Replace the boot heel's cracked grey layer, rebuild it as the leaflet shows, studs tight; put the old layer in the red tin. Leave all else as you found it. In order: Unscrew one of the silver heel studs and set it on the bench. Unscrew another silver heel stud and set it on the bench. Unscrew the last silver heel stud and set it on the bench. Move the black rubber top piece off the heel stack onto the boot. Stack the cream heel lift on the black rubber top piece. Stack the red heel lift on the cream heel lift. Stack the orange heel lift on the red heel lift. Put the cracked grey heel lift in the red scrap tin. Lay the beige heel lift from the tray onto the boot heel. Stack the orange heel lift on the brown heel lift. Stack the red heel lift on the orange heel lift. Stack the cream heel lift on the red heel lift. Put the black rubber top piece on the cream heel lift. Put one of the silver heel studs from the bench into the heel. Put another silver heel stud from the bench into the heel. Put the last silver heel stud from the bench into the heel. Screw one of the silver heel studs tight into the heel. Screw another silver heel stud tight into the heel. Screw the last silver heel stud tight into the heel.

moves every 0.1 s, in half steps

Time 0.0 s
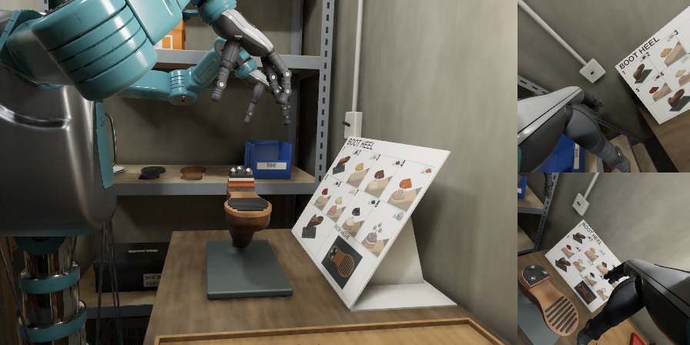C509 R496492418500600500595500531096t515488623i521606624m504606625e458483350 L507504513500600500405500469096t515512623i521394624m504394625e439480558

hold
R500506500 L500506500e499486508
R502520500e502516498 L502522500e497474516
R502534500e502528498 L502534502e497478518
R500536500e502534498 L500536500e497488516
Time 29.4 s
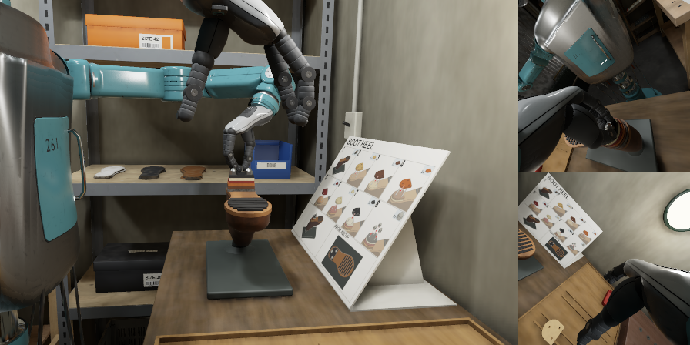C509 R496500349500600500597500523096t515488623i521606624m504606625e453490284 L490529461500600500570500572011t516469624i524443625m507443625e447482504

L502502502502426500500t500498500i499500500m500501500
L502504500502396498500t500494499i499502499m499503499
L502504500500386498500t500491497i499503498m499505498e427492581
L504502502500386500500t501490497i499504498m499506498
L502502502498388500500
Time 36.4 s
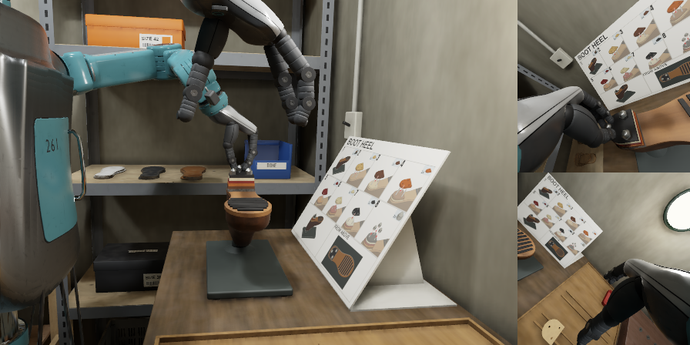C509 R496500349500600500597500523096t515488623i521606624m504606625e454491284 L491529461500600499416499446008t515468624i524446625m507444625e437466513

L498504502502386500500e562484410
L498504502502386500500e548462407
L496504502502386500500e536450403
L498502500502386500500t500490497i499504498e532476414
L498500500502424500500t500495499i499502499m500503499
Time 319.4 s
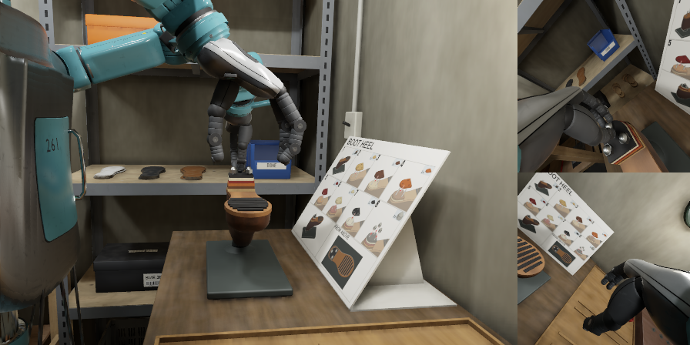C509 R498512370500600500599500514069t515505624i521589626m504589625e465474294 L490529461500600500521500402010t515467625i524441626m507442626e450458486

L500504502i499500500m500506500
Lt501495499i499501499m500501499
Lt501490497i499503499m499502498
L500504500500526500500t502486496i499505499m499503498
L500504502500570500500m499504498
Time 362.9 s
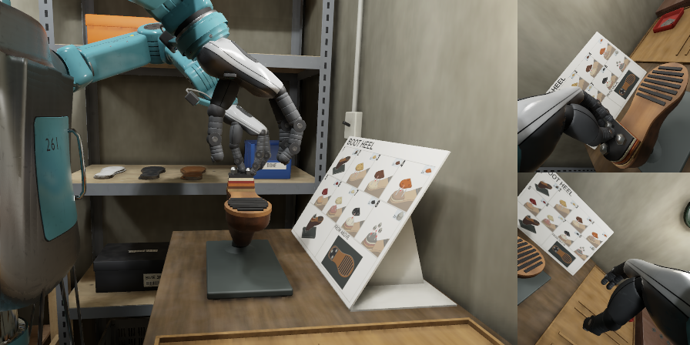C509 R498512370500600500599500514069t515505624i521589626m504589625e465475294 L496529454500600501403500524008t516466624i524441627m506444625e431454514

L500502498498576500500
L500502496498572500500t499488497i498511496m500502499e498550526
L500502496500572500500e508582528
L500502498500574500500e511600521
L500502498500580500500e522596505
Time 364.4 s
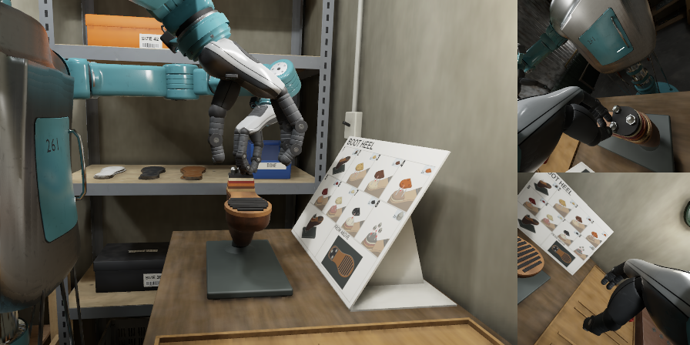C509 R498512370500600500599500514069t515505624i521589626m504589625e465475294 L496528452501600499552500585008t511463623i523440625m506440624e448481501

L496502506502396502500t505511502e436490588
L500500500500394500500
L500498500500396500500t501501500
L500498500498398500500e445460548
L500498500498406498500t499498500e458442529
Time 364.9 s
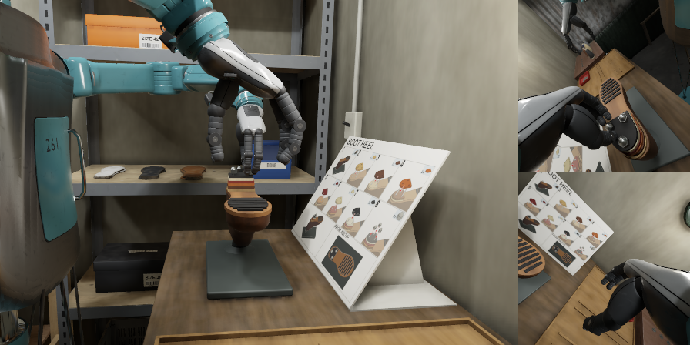C509 R498512370500600500599500514069t515505624i521589626m504589625e465475294 L496529454500600501462499592021t516472625i524436626m507436625e433475519

L500498500498418498500
L500498500498424498500
L500498500498424500500e493450490
L498500498498424500500e503448480
L500500498500420500500
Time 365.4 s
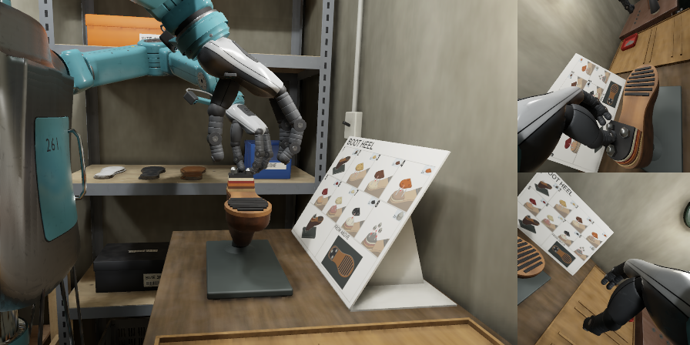C509 R498512370500600500599500514069t515505624i521589626m504589625e465475294 L495528454500600500410500544019t515471625i524436626m507436625e429461519

L502500500500410500500
L502498502500402498500
L500500500500398498500e548480439
L500500498500394500500
L500500498500394500500t502501500e555486414
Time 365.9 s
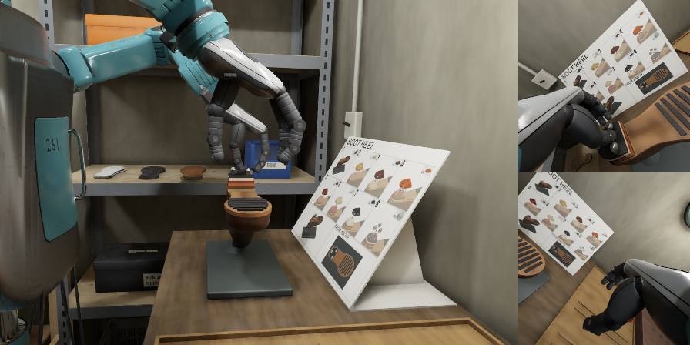C509 R498512370500600500599500514069t515505624i521589626m504589625e465475294 L496528454500600500405500468019t514470625i524436626m507436625e440456505

L498500500500394500500
L498500500500394500500
L498502498500394502500e541518423
L498502498500394502500
L498500498500402502500t500496500i500504500m500504500
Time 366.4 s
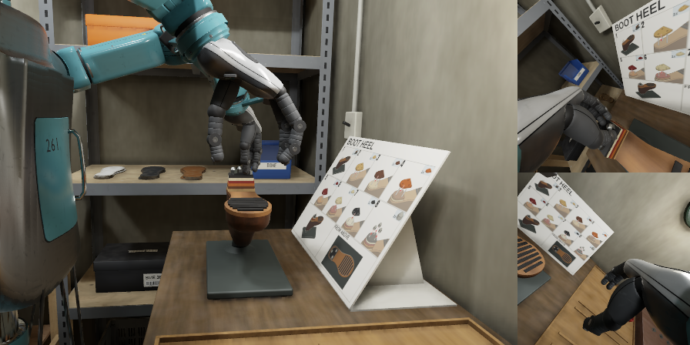C509 R498512370500600500599500514069t515505624i521589626m504589625e465475294 L496528454501600500482500402019t516470625i524436626m507436625e451459485

L498504498500428502500t500495500i500505500m500505500
L498508500502456500500t499495500i500506500m500505500
L500506500502480500500t499500500i500506500m500505500
Li500506500m500505500
Lt501496499i500502499m499501499
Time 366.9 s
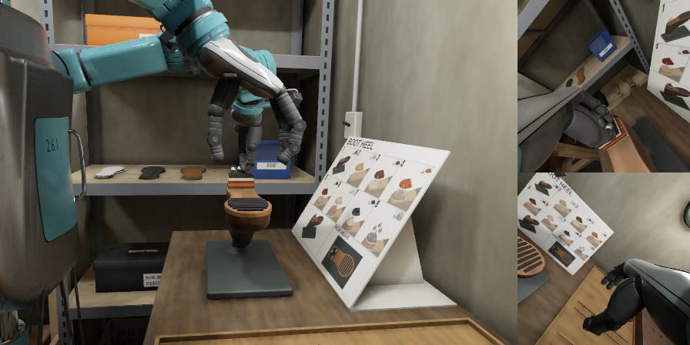C509 R498512370500600500599500514069t515505624i521589626m504589625e465475294 L495529454500600501520501402011t515468625i524442626m507442626e454463480

Lt501490497i499502498m499502498
L500504498498514500500t502486496i499503498m499503498
L500504500498556500500i499505498e487476523
L500504502498594500500t502489497
L500502502500612500500m500504498
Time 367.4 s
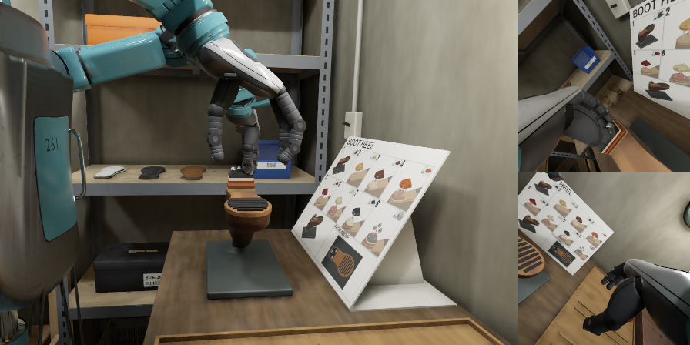C509 R498512370500600500599500514069t515505624i521589626m504589625e465475294 L495529453500600500494500400008t515465624i524442625m506443625e451459484

L502502502500614500500t500490497
L502502502500614502500e455486583
L502502502500614502500
L502504500500614500500e444502588
L502504500498616500500t497490497m500502499
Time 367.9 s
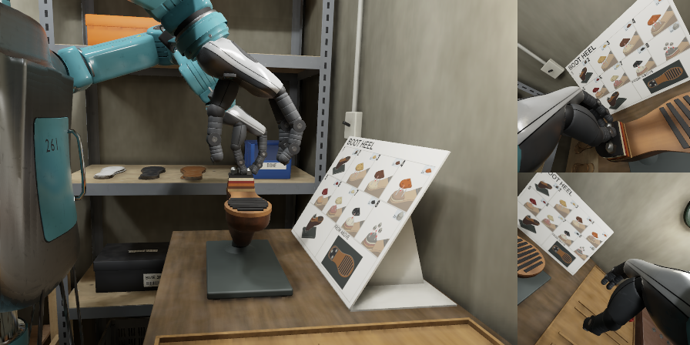C509 R498512370500600500599500514069t515505624i521589626m504589625e465475294 L495529454500600500407500462007t517466624i524443625m506444624e440456505

L500504500498616500500
L500504498500610500500e451508553
L500504498500594500500
L500504498500580500500
L502504498498574500500
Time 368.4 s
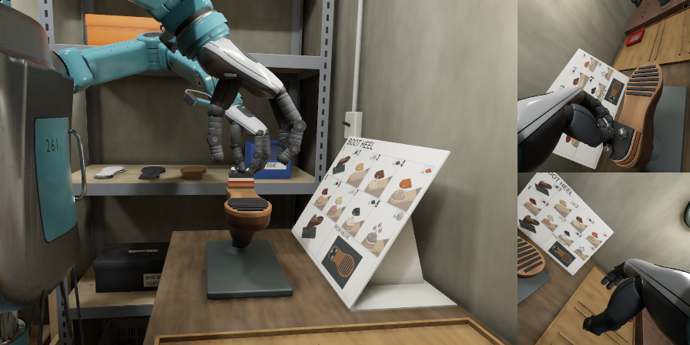C509 R498512370500600500599500514069t515505624i521589626m504589625e465475294 L495529454500600501413499550007t515465624i524443625m506443624e429459518

L502502498498574500500e505560518
L502502498498576500500e511584515
L502502498498580500500e522594503
L500502498498592500500
L500502498500606500500
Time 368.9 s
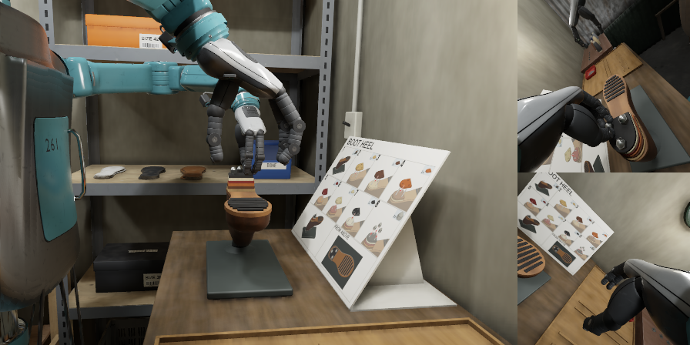C509 R498512370500600500599500514069t515505624i521589626m504589625e465475294 L495529454500600501468499595008t515466624i524443625m506443624e434478519

L500502496500614500500
L500502496498614500500
L500502496498614500500e566504406
L500502496500606500500t500492498i499504499
L498498496500554502500t500497500i500501500m500501500
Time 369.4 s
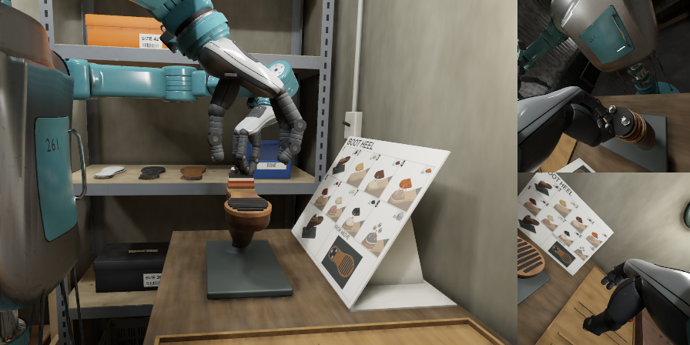C509 R498512370500600500599500514069t515505624i521589626m504589625e465475294 L496529454501600500556500583007t515466624i524443625m506443624e450482498

L498494496500492502500t500501500i500499500m500499500e498492504
L500496498500438500500m500498500e468490556
L500498500500404498500t499500499i500498500m500497500
L500498500500390498500t500501499i500497500m500497500
L500498500498388500500t500503499i500496500m500496500e431480581
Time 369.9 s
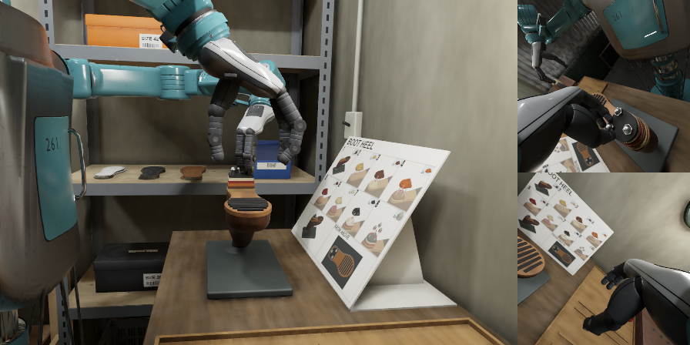C509 R498512370500600500599500514069t515505624i521589626m504589625e465475294 L496529453500600501513499599013t514469624i524441625m506441624e441481511

L500500500498394500500
L500500500498400498500t500501500i500497500e447450544
L500498500498408498500m500498501
L500498500498418498500
L500500500498424500500
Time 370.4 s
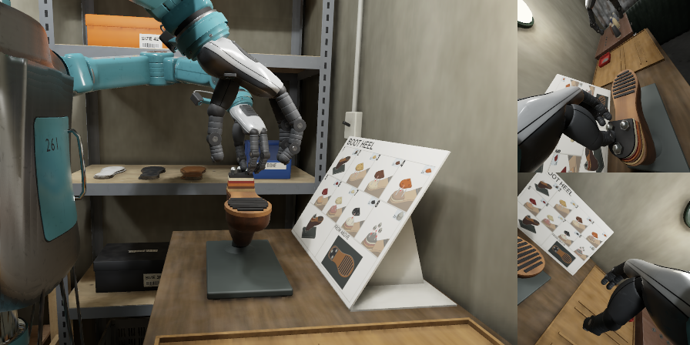C509 R498512370500600500599500514069t515505624i521589626m504589625e465475294 L496529453500600501432499573019t514470624i524436625m506437625e429469521

L500500500498424500500t501500500e497448486
L500500500500424500500
L500498500500424500500
L502500500500414500500
L502498502500398498500e545478445
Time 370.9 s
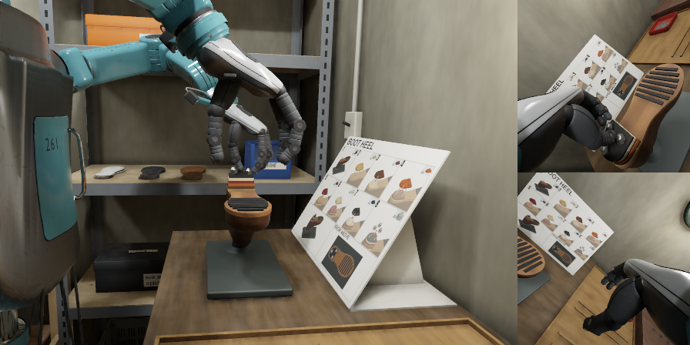C509 R498512370500600500599500514069t515505624i521589626m504589625e465475294 L495529454499600500402499520019t515470624i524436625m506437625e432460515

L500500500500388498500
L500498498500386500500t501501501e560484412
L500500498500386500500
L500500500502386500500e552500408
L498502500502384502500
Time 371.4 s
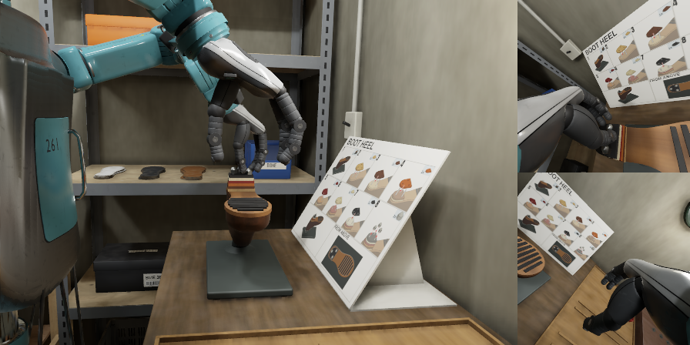C509 R498512370500600500599500514069t515505624i521589626m504589625e465475294 L496528454501600499431500427019t515471625i524436625m506437625e446457495

L496500498500384502500t500499500
L496504496500406502500t500494500i500504500m500505500e528524442
L498508498500436500500
L500508500500466500500t500494500i500505500m500505500
L500504500500486500500t500499500i500505500m500505500
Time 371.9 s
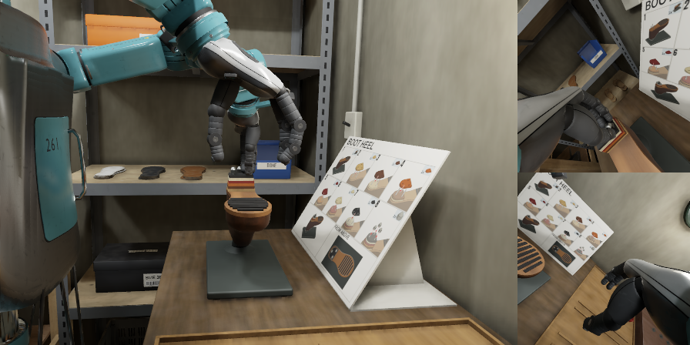C509 R498512370500600500599500514069t515505624i521589626m504589625e465475294 L495529454501600500506500400011t515467625i524440625m506441625e453462482

Li500505500m500505500
Lt501496499i499501500m500501500
Lt501491498i499501499m500501499
L500504500500530502500t502486496i499503498m500503498
L500504500500572502500t502482494i499507497m500507496
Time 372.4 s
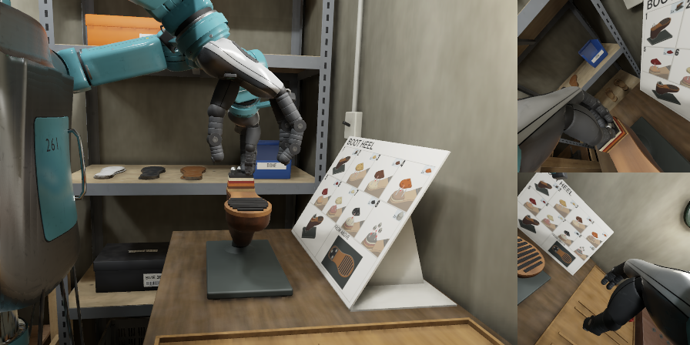C509 R498512370500600500599500514069t515505624i521589626m504589625e465475294 L495529454500600500502500400008t515466625i524441625m506443625e453462482

L500504502500602500500t502483494i498508497e472474558
L502502504498610500500t500483494
L502504502500612500500e457482579
L502504502500612500500t498484495
L502504500500612500500
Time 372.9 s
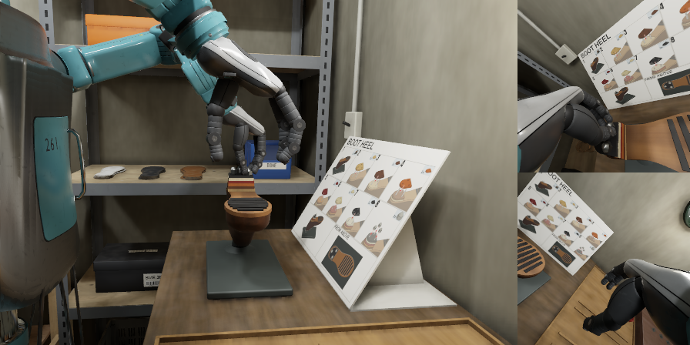C509 R498512370500600500599499514069t515505624i521589626m504589625e465475294 L495529454500600500419500441007t517464624i523442625m506443625e443457501

L502504500500612502500e441512586
L502504500500612500500
L502504498500610500500e450516559
L500504498500602500500e462504537
L500504498500588498500t497484494i499507498
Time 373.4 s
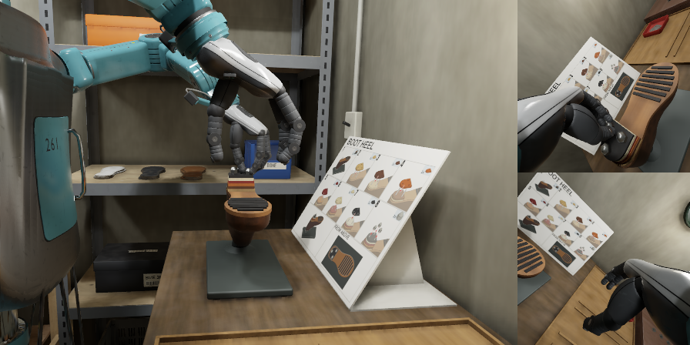C509 R498512370500600500599500514069t515505624i521589626m504589625e465475294 L495529454499600500406499533007t517464625i523442625m506443625e430459517

L502504496500578498500
L502504496498574498500e501552518
L502504496498578498500e509588517
L502502496498580498500e520594505
L500504496500588500500
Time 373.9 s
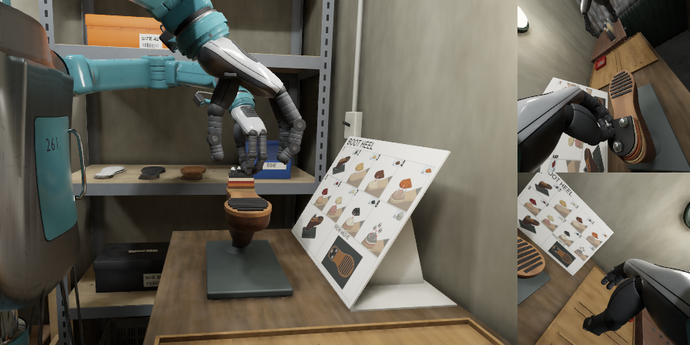C509 R498512370500600500599500514069t515505624i521589626m504589625e465475294 L495529454500600501443499582007t515465625i524442625m506443625e431474521

L500504496500602500500
L500504496498610500500
L498504496498612500500
L498504496498614500500
L498504496500614500500e564496400
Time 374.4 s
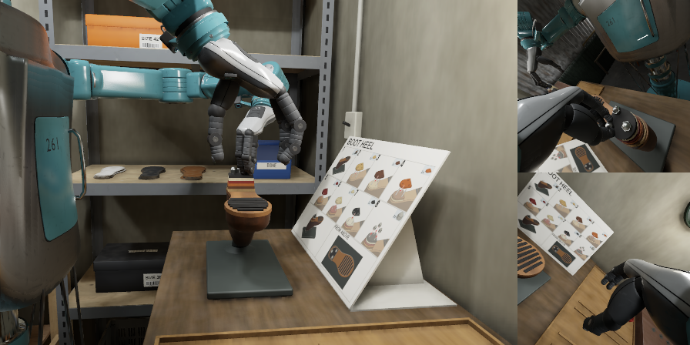C509 R498512370500600500599500514069t515505624i521589626m504589625e465475294 L496529454500600500541500591007t515465624i524442625m506443625e446483505

L498502496500584500500
L496502496500540500500
hold
Lt497483494
Lt497484495i499506498m499505498
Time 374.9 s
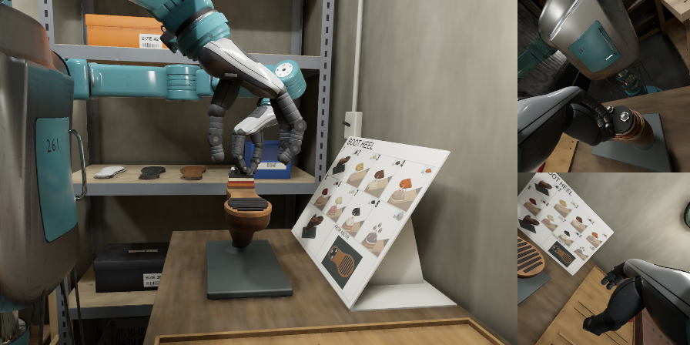C509 R498512370500600500599500514069t515505624i521589626m504589625e465475294 L496529454500600500571500570007t516466625i524443625m506444625e452482495

L498500498500494500500t498492498i500503499m500502499
L498496498498478500500t501500500i500499500m500499500
L498494498498452498500t501501500e475496550
L500496498500424498500t501501500i500498500m500498500
L500498500500408498500t500501499i500497500m500497500
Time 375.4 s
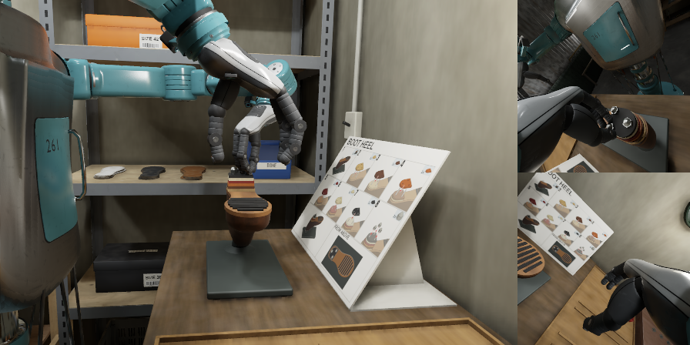C509 R498512370500600500599500514069t515505624i521589626m504589625e465475294 L496529453500600501544499590011t515468625i524441625m506443625e447481504

L500500500498402500500t500502499i500496500m500496500e439486578
L500500500498400500500t500503499i500496500m500495500
L500498500498400498500i500497500
L500500500498406498500t500501500
L502498500498414498500
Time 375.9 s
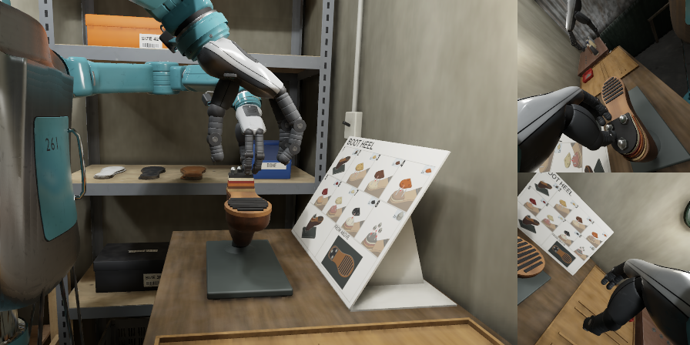C509 R498512370500600500599500514069t515505624i521589626m504589625e465475294 L495529453500600501465499594019t515471624i524437625m506437625e432476520

L500498500498418498500t500499500e477450512
L500500500500420498500
L498500500500420500500
L500500500498414500500m500499500
L502500500498408500500m500500501
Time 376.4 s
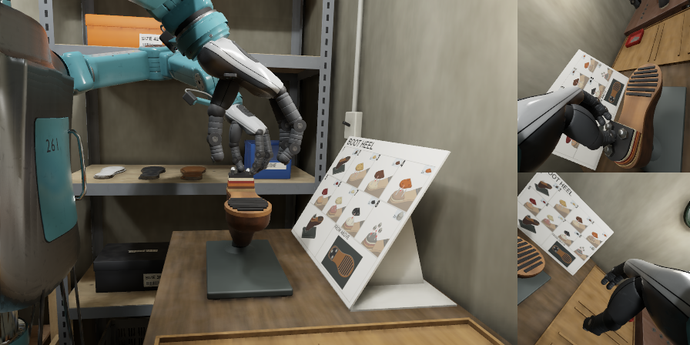C509 R498512370500600500599500514069t515505624i521589626m504589625e465475294 L495529454499600501407499537019t515471624i524436625m506436625e430466520

L502500500500420498500t500496500i500504500m500504500
L502504500500444498500m500504500
L500506500500498500500t500496500i500505500m500505500
L500504500500558502500t500499500i500505500m500504500e476554536
L500504502500588502500t500501500i500505500m500499500e469550542
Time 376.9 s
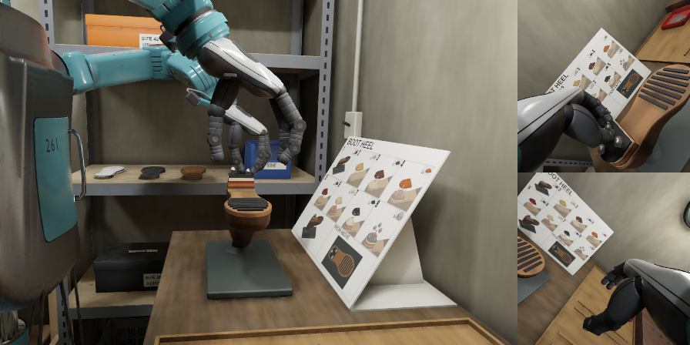C509 R498512370500600500599500514069t515505624i521589626m504589625e465475294 L495529453500600500401499517011t515467624i524442625m506441626e432469519

L500504502500588500500i500505500m500499500e476520526
L500504498500584500500t500496499i500502499m500502499
L498504498500582500500t501489497i499504498m500506498
L500504502498582500500t501484495i499505497m500508497e512526495
L500502502498584500500t501484495
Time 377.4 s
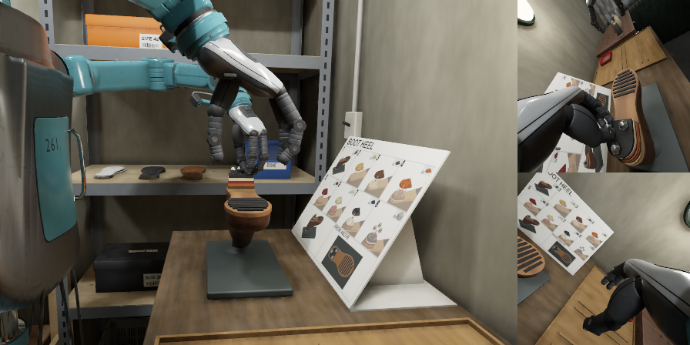C509 R498512370500600500599500514069t515505624i521589626m504589625e465475294 L495529453500600501435499576008t516466624i524444625m506442625e430474522

L500502498500594502500t499486495i498507497
L502502498500604502500t497487496m499507497e555532450
L502502498498610502500i498506498
L500504498498612500500t493489496
L500504498500612500500e566506406
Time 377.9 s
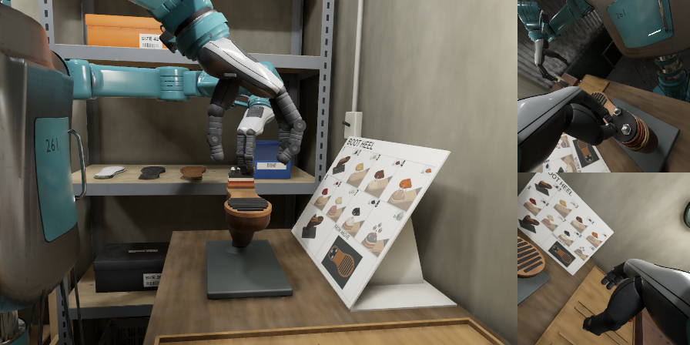C509 R498512370500600500599500514069t515505624i521589626m504589625e465475294 L496529454500600500520500598004t522463623i523443625m505444624e444482508

L498504496500606502500t491490496i499509497m501504498
L496502496500568502500
L496504498500528502500t488494498m501501500
Lt495493498i498507498m500501499
hold
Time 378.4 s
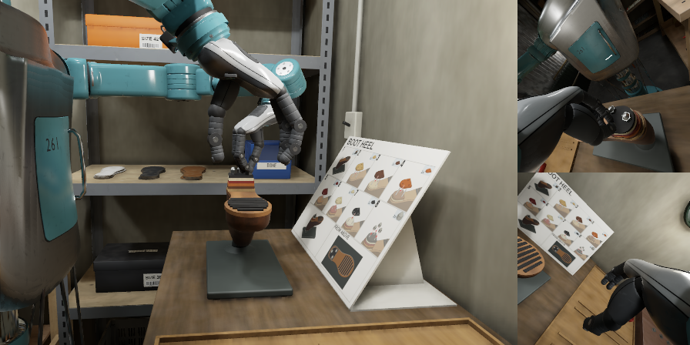C509 R498512370500600500599500514069t515505624i521589626m504589625e465475294 L496529453500600500572500569000t521461622i524443625m506448623e452482494

Lt495492498m500501499
L496506500t495496499i499504498m501498500
L496504500t494504501i500498499m501493501
L496500500t494510502i500493500m501489502
L496492500t493512502i500493500m501488502
L500484500t495512502i500495501
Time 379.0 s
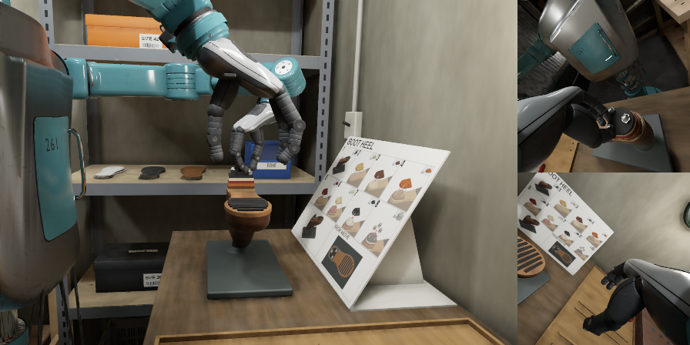C509 R498512370500600500599500514069t515505624i521589626m504589625e465475294 L495528454500600500572500569013t516467624i523439625m506438625e452481494

L500478498500496500500t498506501i500496501m500498500
L498480498500476500500t500501500i500499500
L498486500500452500500t501499500e477490546
L496494502500424500500e457490575
L494496500500402500500t500499500
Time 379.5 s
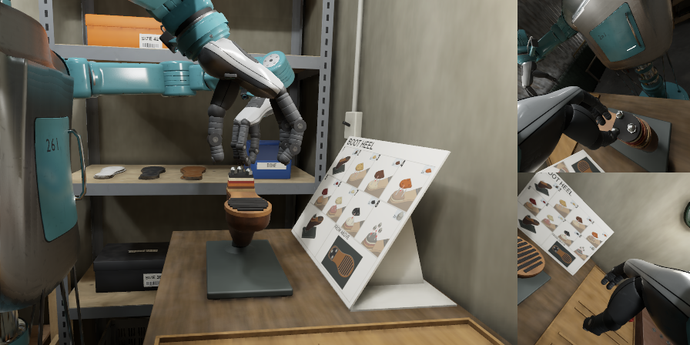C509 R498512370500600500599500514069t515505624i521589626m504589625e465475294 L495524453500600501546499589021t515472624i524435625m506435625e447479503

L492498501498392500500
L494498500498392498500e429478577
L494498498498398498500
L494498498498404498500e446452540
L494500498498412498500
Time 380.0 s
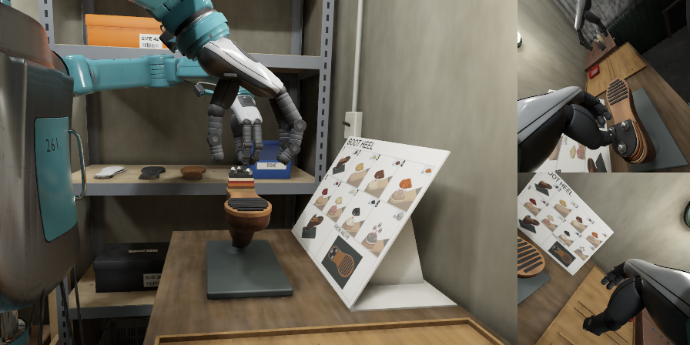C509 R498512370500600500599500514069t515505624i521589626m504589625e465475294 L493524453500600501448499585020t515471624i524435625m506435625e430472521

L494500498498418500500e472446508
L494500498498420500500
L492500499500420500500
L494500500500418500500e511498491
L496500500498412500500
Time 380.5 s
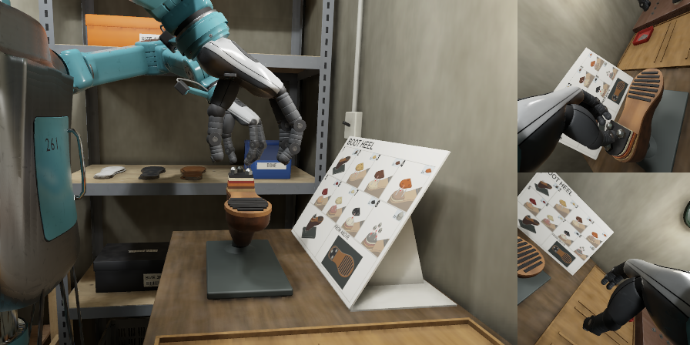C509 R498512370500600500599500514069t515505624i521589626m504589625e465475294 L491524453499600501404499527020t515471624i524435625m506435625e427462521

L496500500498402498500
L494498498500394498500
L494498498502392500500e561476424
L492500499502390502500e560470410
L492502501502390500500e554474406
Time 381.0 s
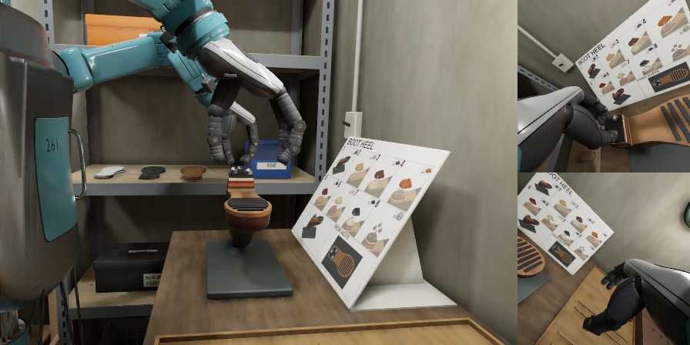C509 R498512370500600500599500514069t515505624i521589626m504589625e465475294 L490524453500600499417500445020t515471624i524435625m506435625e441458505

L492500499502390500500e546486413
L490502499500390502500e534478412
L490502499500392502500e527482420
L492500499502398500500e520488433
L494500498502416500500e513492447
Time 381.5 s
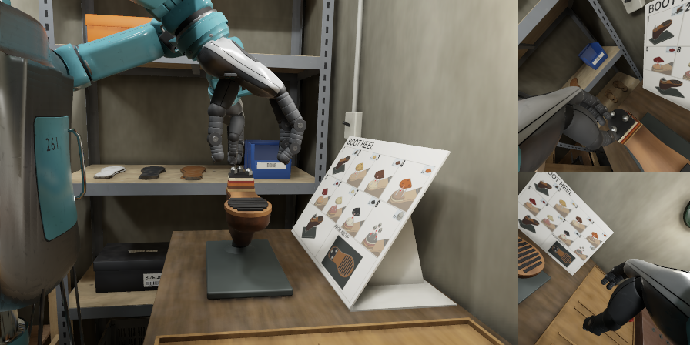C509 R498512370500600500599500514069t515505624i521589626m504589625e465475294 L487524453501600500508500400020t515471624i524435625m506435625e449454484

L496500498500454500500
hold
L500500500
hold
hold
L500508500
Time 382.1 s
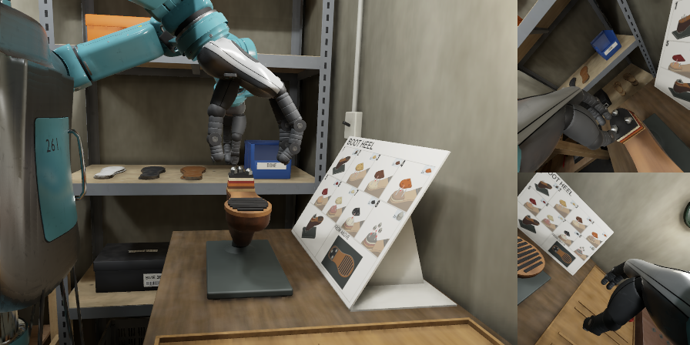C509 R498512370500600500599500514069t515505624i521589626m504589625e465475294 L487524453500600500520500402020t515471624i524435625m506435625e450453481

L500514500
L500520500500498502500
L500520500
L500516500
L500510500
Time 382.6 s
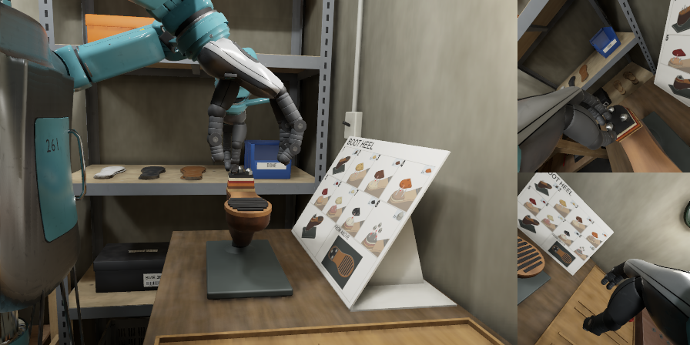C509 R498512370500600500599500514069t515505624i521589626m504589625e465475294 L487528453499600500521500402020t515471624i524435625m506435625e451456480

hold
hold
Lt500499500m500501500
Lt500495500i500504500m500505500
hold
Lt500495500i500505500m500505500
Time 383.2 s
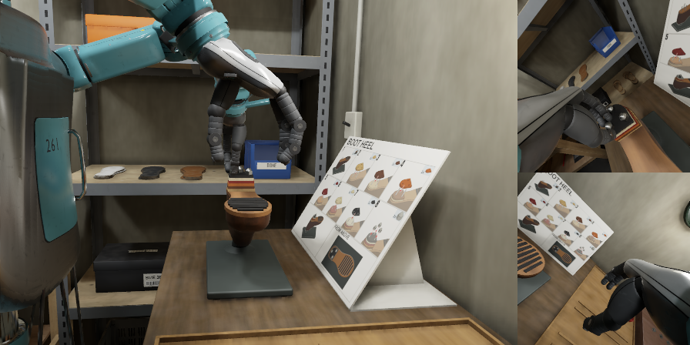C509 R498512370500600500599500514069t515505624i521589626m504589625e465475294 L487529453500600500521500402014t515468625i524439625m506440625e451456480

Lt500501500i500505500m500505500
Lt500501500i500505500m500505500
Li500501500m500505500
Lt501494499i500501499m500501499
Lt501489497i499502499m500501498
Lt501489497i499503499m500502498
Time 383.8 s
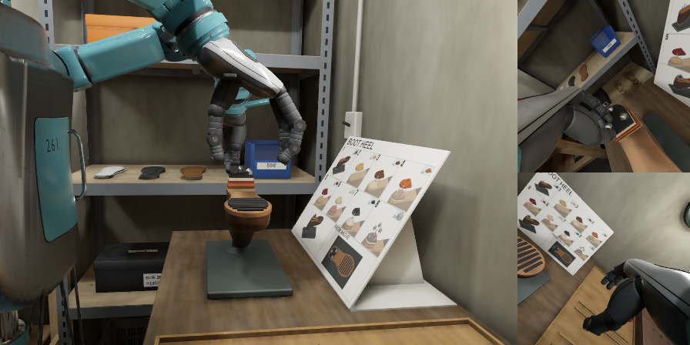C509 R498512370500600500599500514069t515505624i521589626m504589625e465475294 L487529453499600500521500402010t515467625i524442625m506443625e451456480

L500500500500502500500t501492498
L502500500500534498500i499504499
L502500502500576498500
L500500502500604500500t501492498e471470550
L502500500500612500500t500491497i500505498m500504498
